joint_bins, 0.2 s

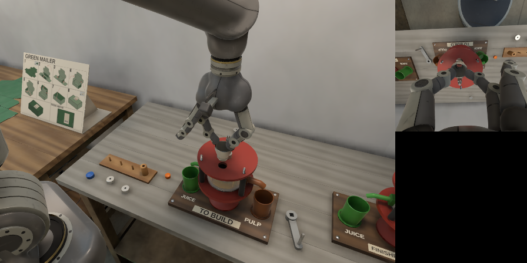R joints 16 4 -6 110 -22 78 -144, 469 -165 292, 0 0 -100, -16 99 0, 19, tips 0 -24 176, 30 101 174, 0 18 178, -30 106 172. Torso joints 703. Base. Camera 98 -404 658, 60 51 -61, 63 -77 -3

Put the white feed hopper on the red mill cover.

128 129 128 129 129 126 129 7 128 128 128 128 128 128 128 128 128 128 128 128 128 128 128 128
